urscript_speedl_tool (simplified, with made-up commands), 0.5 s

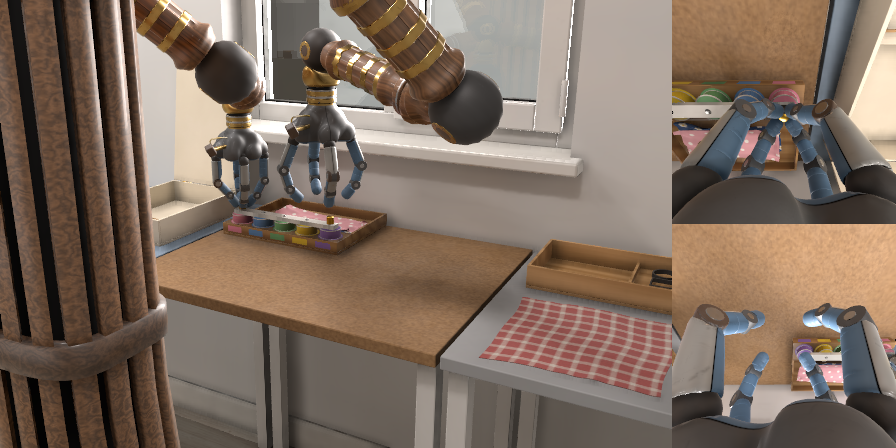R -29 382 1411, 0 100 0, -26 0 97, 80, tips 0 -50 179, 50 0 179, 0 50 179, -49 0 179. L -231 476 1687, 0 100 0, -96 0 -26, 11, tips 0 15 178, 14 0 177, 0 -16 178, -16 0 178. Base. Camera 560, 0 30 95, 100 0 0

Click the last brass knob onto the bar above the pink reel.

right: speedl(in_tool([0.000, 0.000, 0.000, 0.00, 0.00, 0.00]), a=5)
right: rq_move(151)
right: set_thumb([0.000, 0.000, 0.000])
right: set_index([0.000, 0.000, 0.000])
right: set_middle([0.000, 0.000, 0.000])
right: set_ring([0.000, 0.000, 0.000])
left: speedl(in_tool([0.003, 0.005, -0.006, 0.00, 0.00, 0.00]), a=5)
left: rq_move(255)
left: set_thumb([0.000, 0.000, 0.000])
left: set_index([0.000, 0.000, 0.000])
left: set_middle([0.000, 0.000, 0.000])
left: set_ring([0.000, 0.000, 0.000])
set_base([0.000, 0.000, 0.000])
